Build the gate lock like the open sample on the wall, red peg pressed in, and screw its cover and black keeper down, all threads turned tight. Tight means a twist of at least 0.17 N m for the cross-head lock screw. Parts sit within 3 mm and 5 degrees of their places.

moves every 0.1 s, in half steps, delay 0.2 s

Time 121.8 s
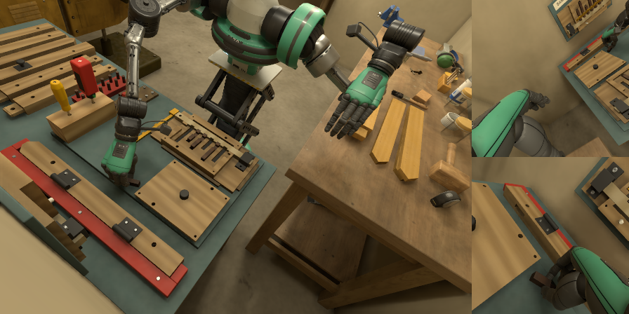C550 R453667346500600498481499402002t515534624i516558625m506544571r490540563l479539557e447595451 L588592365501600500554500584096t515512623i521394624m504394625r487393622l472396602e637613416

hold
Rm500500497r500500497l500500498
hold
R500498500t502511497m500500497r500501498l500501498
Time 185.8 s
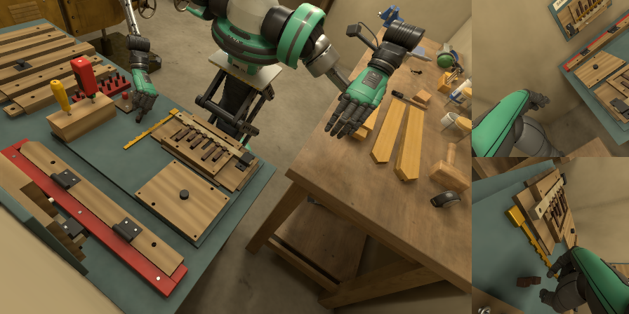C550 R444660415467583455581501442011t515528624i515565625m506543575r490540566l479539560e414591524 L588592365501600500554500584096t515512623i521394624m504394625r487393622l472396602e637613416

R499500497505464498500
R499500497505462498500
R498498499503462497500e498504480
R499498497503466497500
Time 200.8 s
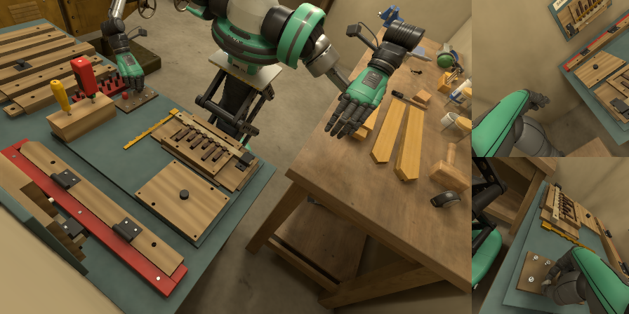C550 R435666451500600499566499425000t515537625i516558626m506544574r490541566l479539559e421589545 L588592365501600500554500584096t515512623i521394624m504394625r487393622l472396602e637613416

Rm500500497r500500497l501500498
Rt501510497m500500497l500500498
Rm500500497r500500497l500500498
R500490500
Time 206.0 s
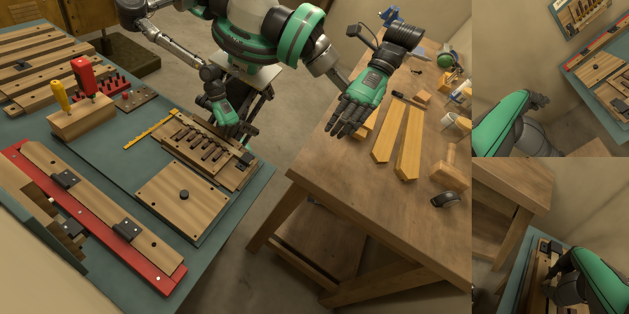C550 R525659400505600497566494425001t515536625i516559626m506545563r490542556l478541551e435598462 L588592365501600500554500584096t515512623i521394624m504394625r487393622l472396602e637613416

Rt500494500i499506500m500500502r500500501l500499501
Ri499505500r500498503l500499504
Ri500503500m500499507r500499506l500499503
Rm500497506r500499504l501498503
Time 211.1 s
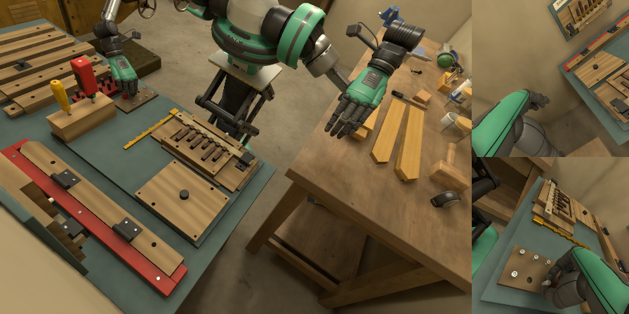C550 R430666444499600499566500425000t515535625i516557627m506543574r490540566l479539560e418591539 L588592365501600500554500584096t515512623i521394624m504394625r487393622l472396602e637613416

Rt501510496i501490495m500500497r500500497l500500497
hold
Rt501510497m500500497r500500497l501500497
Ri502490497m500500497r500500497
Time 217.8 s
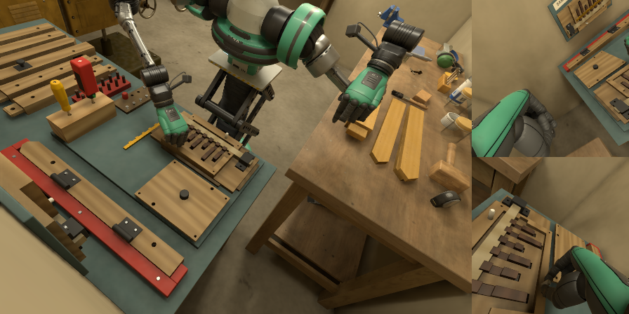C550 R484658381500600497567498425000t516535624i517556626m507545563r490543556l478542550e426590470 L586594364501600500556500583000t521455580i517451625m506457574r490460566l477461560e638613417

R500500500t500498500i500502500 L423546481497524503500i500501500
R500482500t501498500i500502500 L416550483497526503500
R497468501t500495500i499506500m500500502r500499501l500499501 L416554489496526505500
R488456512500504500500t500497500m500501504r500499502l501497503 L417554496496528505500
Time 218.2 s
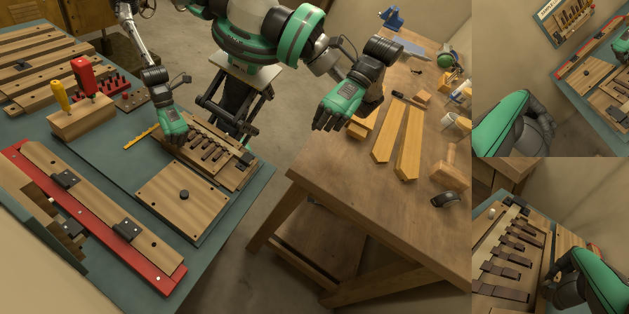C550 R484658382500600497566498425004t516533624i517558626m507545563r490543556l478542550e426590471 L570603360499600498569502572000t521456580i517452624m506457574r490460566l477461560e639611417

R476452527500506500500t499498500m500499505r500498506l500499504 L419556503496530505500
R461448542500510500500m500498507r500499504l501498504e469466554 L421560513496530505500
R448448557500514500500l501499505e464466572 L424562522496530505500
R441446564501516498500m500499505r500500502e466470583 L429562531498532506500i500499500
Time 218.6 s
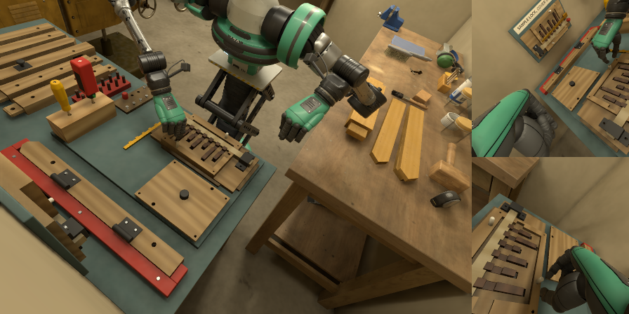C550 R479647387499600497563498422009t515530624i516564626m507544569r490541561l478540555e422584478 L553616361497600497583505556000t521456580i517453624m506457574r490460566l477461560e638608415

R439446568503516499500l500501503e470478589 L434562540497532507500
R439444568503516499500r500500502l500500502e478476590 L441562549497532507500i500499500
R439446568503516499500r500500502e483484593 L447564556498532506500e498510499
R437442567502516501500m499500501r500500502 L453560565498532506500e497512501
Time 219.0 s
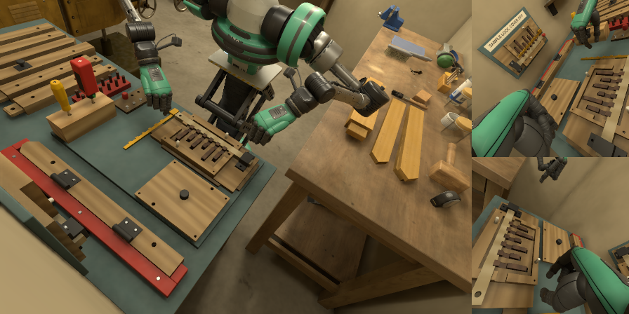C550 R466636401500600497553497415009t515530624i516564626m507543573r490541563l478539559e415579497 L538630369493600497594508534000t521456580i518454624m506457574r490460566l477461560e638606413

R437444567504518500500r500500502 L460560570498530506500i500498501e500512504
R438442565503518499500 L467554575498528506500e501508507
R441448564503516499500r500499501 L474554578500526504500
R446452558503514499500 L482544570500524504500i499499500
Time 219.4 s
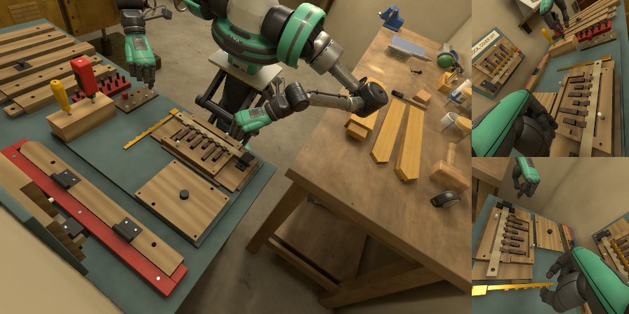C550 R452623416500600497541498409009t515530624i516564626m506543574r490541565l478539559e414577518 L530643384489599498599511511000t521456580i518453624m506457574r490460566l477461560e638607414

R453456550503512499500 L487534557500518504500
R461462542502510501500 L491526542499512502500
R468470536502508501500 L495518528500508500500
R473476528502506501500 L496508514
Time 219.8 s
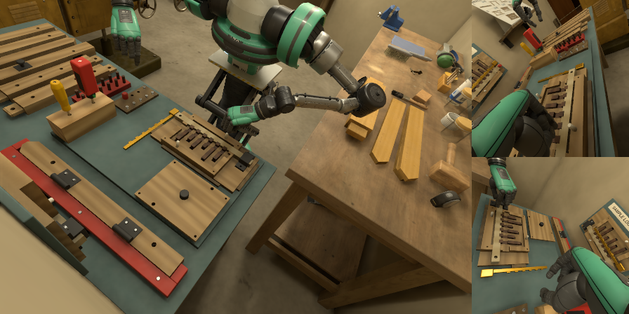C550 R442614428500600498532498405009t515530624i516564626m506543574r490540566l478539559e416579532 L526652397486599499599514497000t521456580i518454624m506457574r490460566l477461560e638609415

R479482519503504499500 L498502504502502501500
R487490510
R497498503500502500500
hold
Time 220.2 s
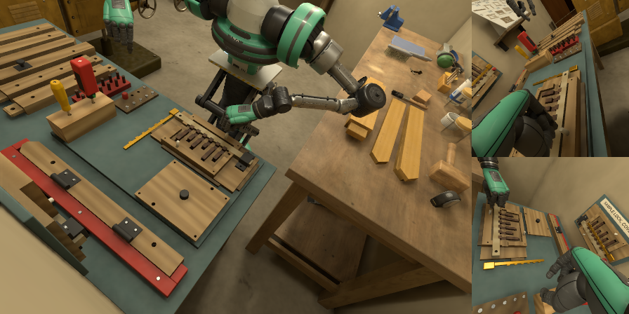C550 R437610432500600499529499404009t515530624i516564626m506543574r490540566l478539559e417580536 L526653399486599500599514495000t521456580i518454624m506457574r490460566l477461560e638609415

hold
L500504500
L502508501
L502508501
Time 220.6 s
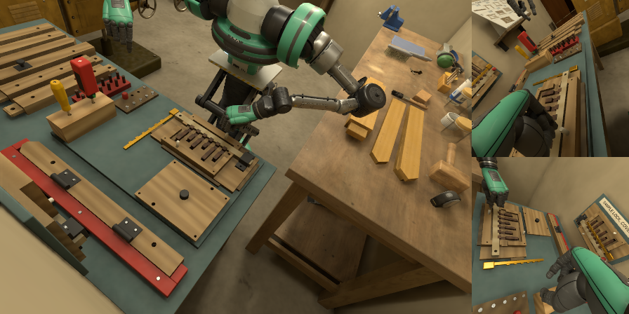C550 R438610432500600499528499404009t515530624i516564626m506543574r490540566l478539559e418580537 L526653399486599500599514495000t521456580i518454624m506457574r490460566l477461560e638609415

L502510501
R500498500 L502510501499502497500
L499510502
L499510502500500500500
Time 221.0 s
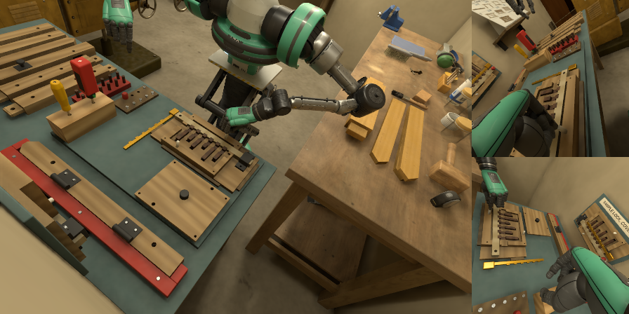C550 R438610432500600499528499404009t515530624i516564626m506543574r490540566l478539559e417580537 L526655399487599500599513495000t521456580i518454624m506457574r490460566l477461560e638610415

L500510500
L500508500
L500508500
L500508500
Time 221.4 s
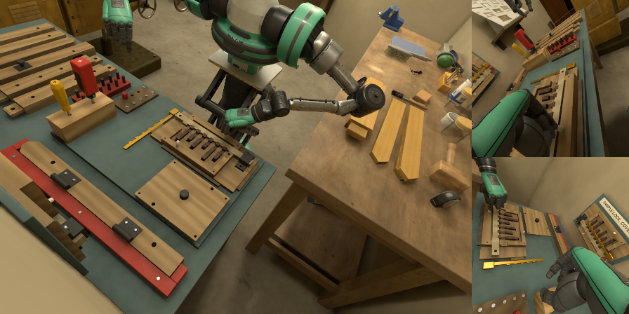C550 R438610432500600498528498404009t515530624i516564626m506543574r490540566l478539559e417580537 L526657399487599500599513495000t521456580i518454624m506457574r490460566l477461560e638610415

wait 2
L502510501i499497501
L502512501i499496501
L502514501
L502516501
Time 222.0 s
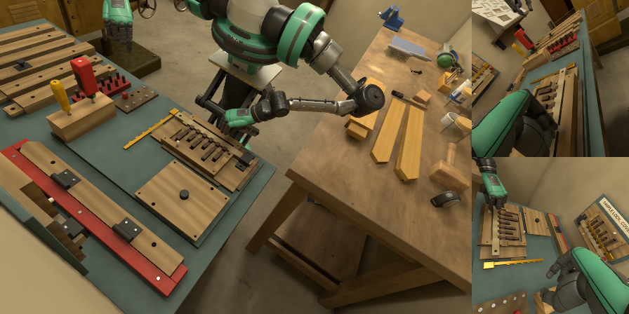C550 R438610432500600499528499404009t515530624i516564626m506543574r490540566l478539559e417580537 L526657399486599500599514495000t521456580i518455624m506457574r490460566l477461560e638610415

hold
Li499495502
hold
Li499494502
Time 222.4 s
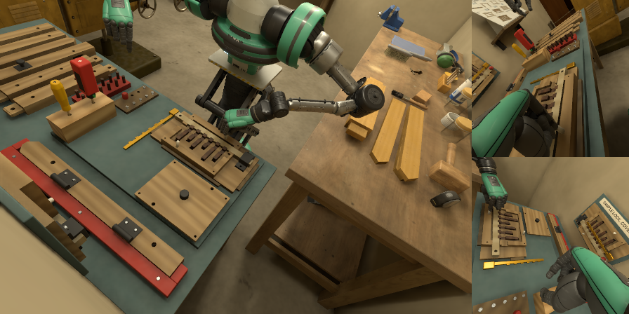C550 R438610432500600499528498404009t515530624i516564626m506543574r490540566l478539559e417580537 L526658399486599500599514495000t521456580i518455624m506457574r490460566l477461560e638610415

Li499494502
hold
hold
L506510500
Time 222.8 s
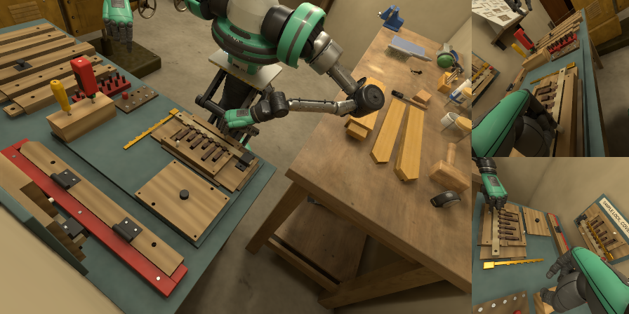C550 R438610432500600499528498404009t515530624i516564626m506543574r490540566l478539559e417580537 L526658399486599500599514495000t521456580i517450625m506457574r490460566l477461560e638611415

L509512499i500498500
Li500499500
L506512500i500499500
R501500498 L506512500i500501500
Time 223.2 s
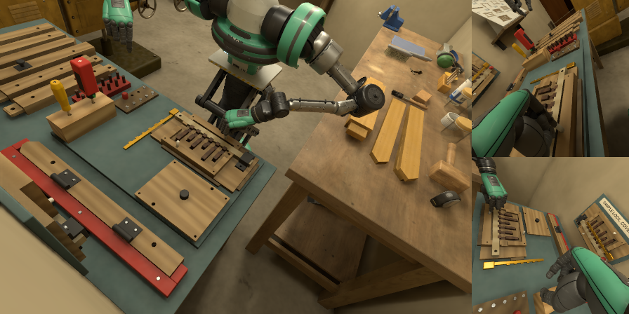C550 R438610432500600498528498404009t515530624i516564626m506543574r490540566l478539559e417580537 L526658399486599500599514495000t521456580i517448626m506457574r490460566l477461560e638610416

hold
hold
L506514500
L509514499i500502499
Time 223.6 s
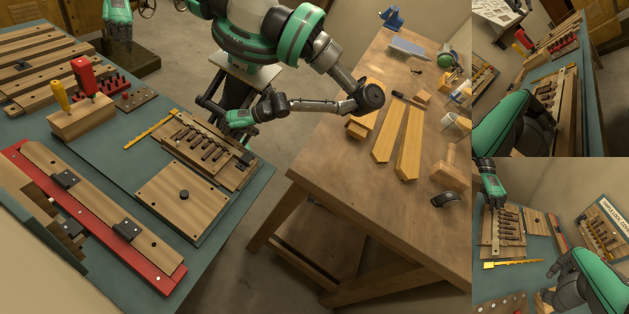C550 R438610432500600498528498404009t515530624i516564626m506543574r490540566l478539559e417580537 L526658399486599500599514495000t521456580i516447626m506457574r490460566l477461560e638610416

L511514500i501503499
Li501505499
Li501507498
hold
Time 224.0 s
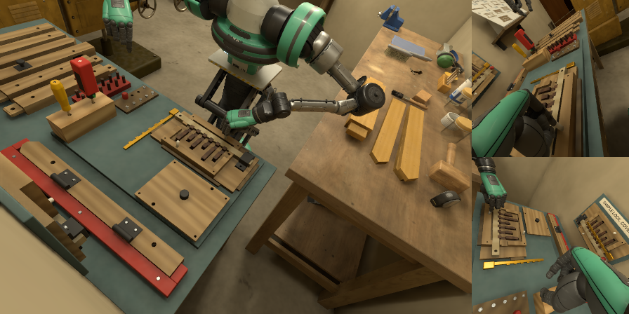C550 R437610433500600498528498404009t515530624i516564626m506543574r490540566l478539559e417580537 L527658399486599500599514495000t521456580i516445626m506457574r490460566l477461560e639610417

Li501507498
hold
Li501507498
Li502509497
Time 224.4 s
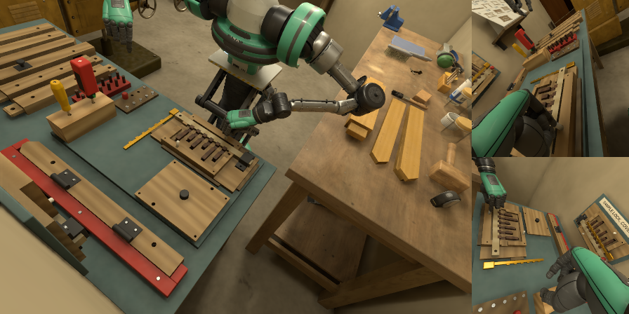C550 R438610432500600499528498404009t515530624i516564626m506543574r490540566l478539559e417580537 L527658399486599500599514495000t521456580i517449626m506457574r490460566l477461560e639610417

hold
hold
Li501507497
hold
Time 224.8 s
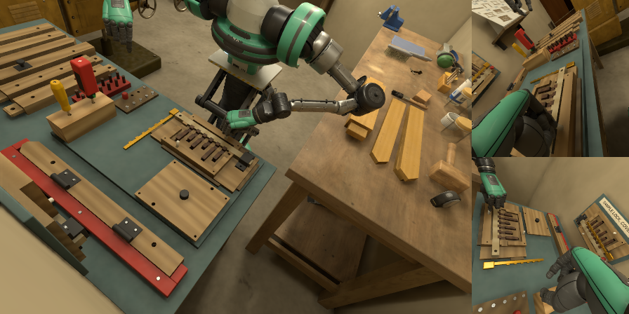C550 R437610432500600499528498404009t515530624i516564626m506543574r490540566l478539559e417580537 L527658399486599500599514495000t521456580i518452625m506457574r490460566l477461560e639610417

L506514502
L504516502i501509497
L502518501
L503522499i501509497e499496493
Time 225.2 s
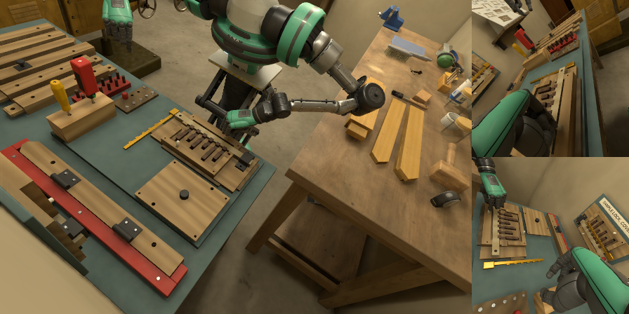C550 R437610432500600498528498404009t515530624i516564626m506543574r490540566l478539559e417580537 L527658399486599500599514495000t521456580i517452624m506457574r490460566l477461560e639610417

L504524500i501505498
L506526500i501504498
L509528499i501504498
L509528499
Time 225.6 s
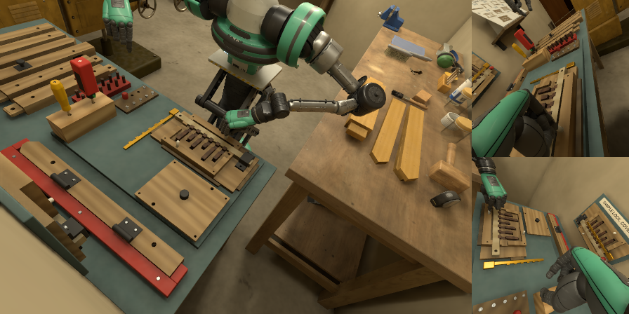C550 R437610433500600498528498404009t515530624i516564626m506543574r490540566l478539559e417580537 L526658399485599499599515495000t521456580i518456623m506457574r490460566l477461560e638609416

L509526499
L508516501i500503499
L508504501
L506494500502502496500i500503499
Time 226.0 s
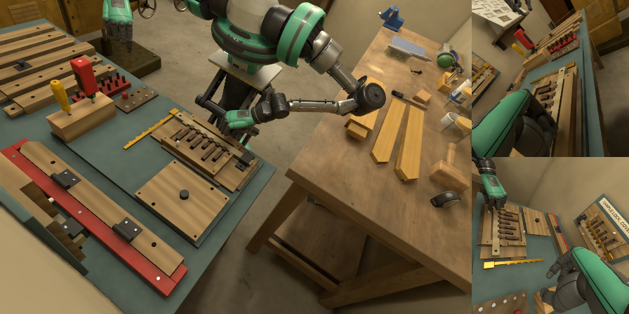C550 R437610433500600498528498404009t515530624i516564626m506543574r490540566l478539559e417580537 L526658399486599499599514495000t521457581i518456623m506457574r490460566l477461560e638609416

L504486502502502496500i500501499
L504486502i500501500
L501494503
Li500498501
